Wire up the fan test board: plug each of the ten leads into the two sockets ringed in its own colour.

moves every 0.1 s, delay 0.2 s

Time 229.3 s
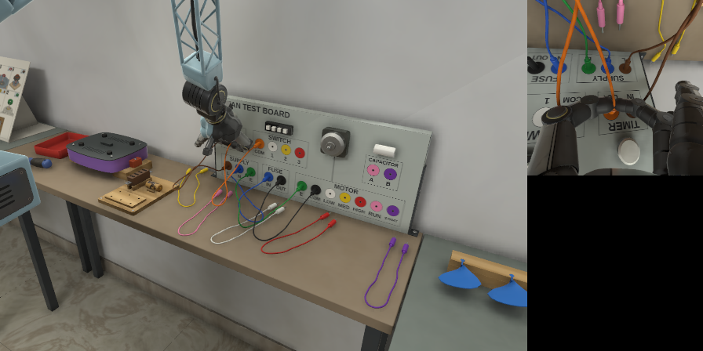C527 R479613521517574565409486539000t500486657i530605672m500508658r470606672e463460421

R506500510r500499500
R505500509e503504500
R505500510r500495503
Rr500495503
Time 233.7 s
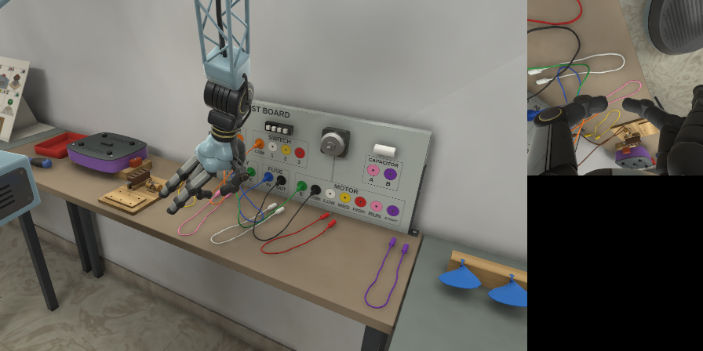C527 R473623457484598514417494445022t500476658i530625657m500522660r470625657e476455390

R498521484496483498500
R498518487496485498500e506514507
R499512491497490499500e506511502
R500506495499495499500e504506500
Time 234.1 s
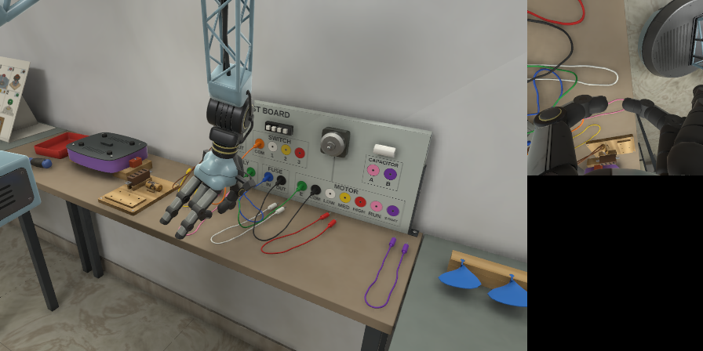C527 R473632450483598505434492425022t500476658i530625657m500522660r470625657e480461393

Re500500501
hold
hold
R500506499
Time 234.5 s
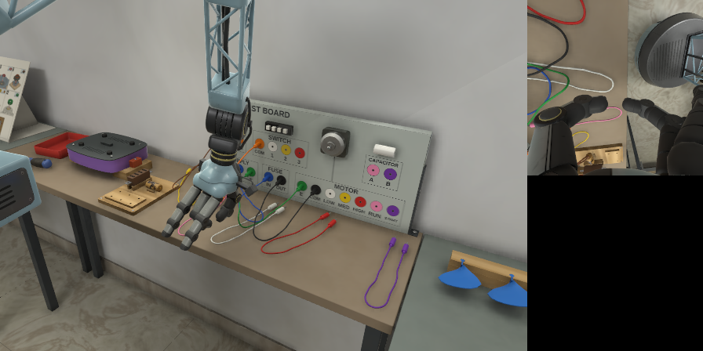C527 R473636448484599501442491419022t500476658i530625657m500522660r470625657e482464393

R500517499
R500525499500501501500
R500526500
R500522499
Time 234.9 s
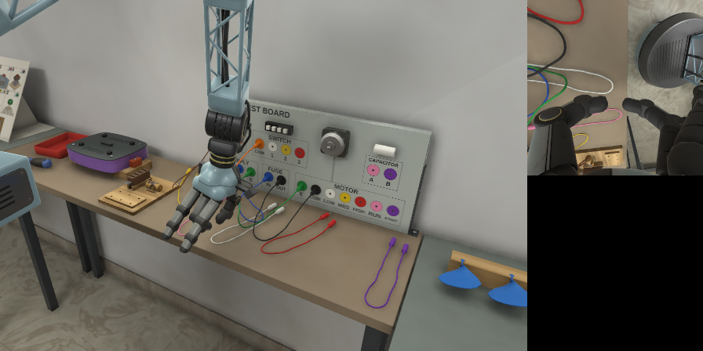C527 R473638447484599501441491419022t500476658i530625657m500522660r470625657e483466395

R499518500
R500515500
R500513499
R500509500
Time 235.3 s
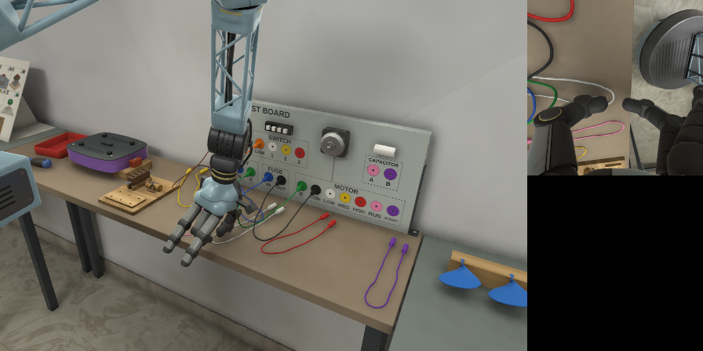C527 R472649447483599501441491420022t500476658i530625657m500522660r470625657e486475399

hold
hold
Rt500500502m500498500
Rt500503502m500495500
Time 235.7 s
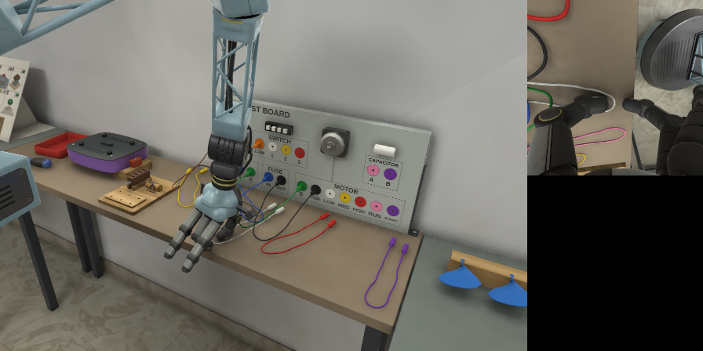C527 R473651447484599501441491420021t500478656i530625657m500522660r470625657e486476401

Rm500495500
Rm500495500
Rt500502501m500495500
Rt500502501m500495500
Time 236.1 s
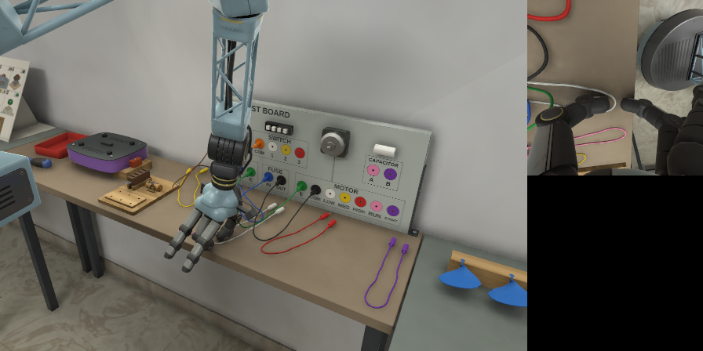C527 R473651447484599502441492420014t500480656i530625657m500518660r470625657e486476401

Rt500503501m500495500
Rm500495500
Rt500503501m500495500
Rt500503501
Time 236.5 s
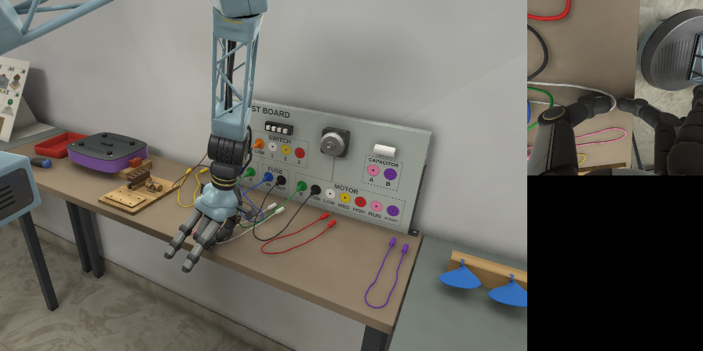C527 R473651447484599502441492420006t500483656i530625657m500512660r470625657e486476401

Rt500503501m500497500
Rt500503501m500495500
Rt500503501
Rt500503501
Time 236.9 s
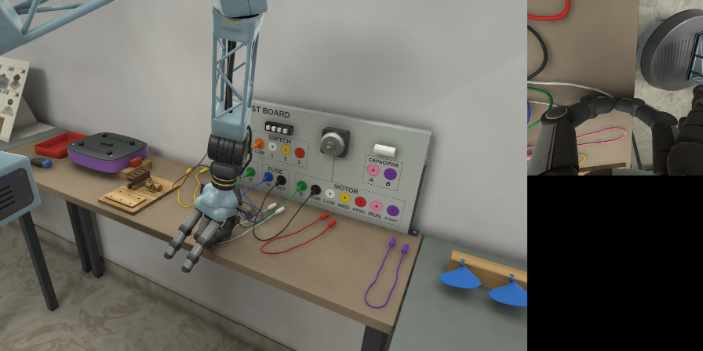C527 R473651447484599501441491420000t500486657i530625657m500507660r470625657e486476401

Rt500503499i500499501m500493496r500499501
Rt500510494i500496504m500481488r500494505
Rt500517489i500493506m500472478r500493506
Rt500518487i500492506m500470475r500492506
R499501499i500492506r500492506
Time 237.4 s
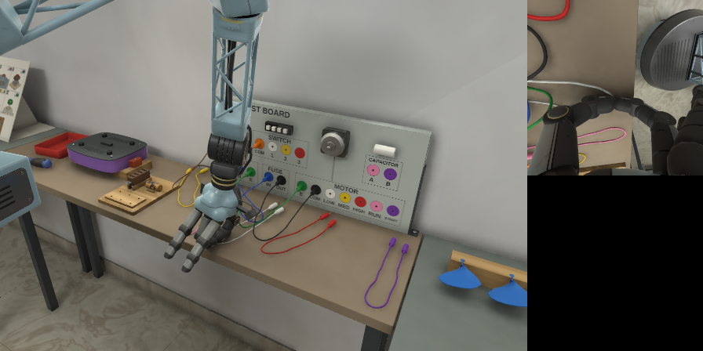C527 R473651447484599501441491420000t500488657i530622659m500506660r470621660e486476401

R499494499t500518487i500492506m500469475r500492506
R499485499i500492505r500492505
R499477499t500519487i500492505r500492505
R498473498501500500500t500516490i500492505m500473480r500492505
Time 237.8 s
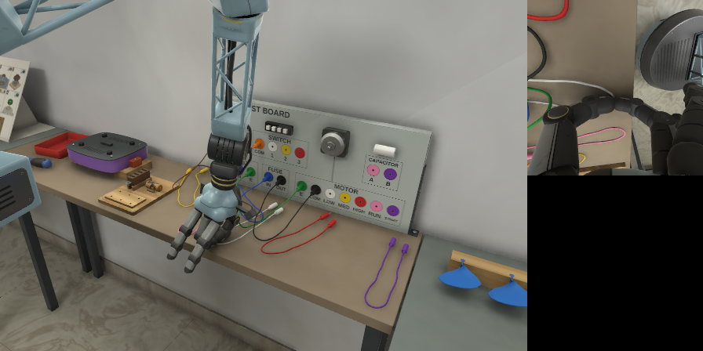C527 R472651447484599501441491420000t500488657i530614666m500506661r470613666e486476400

R498469497501501501500t500513492i500492505m500478484r500492505
R497465496501501501500t500510494i500492505m500482488r500492505
R497464496501501501500t500511494i500491504r500493504
R497464496502501501500t500513492m500479485r500497501
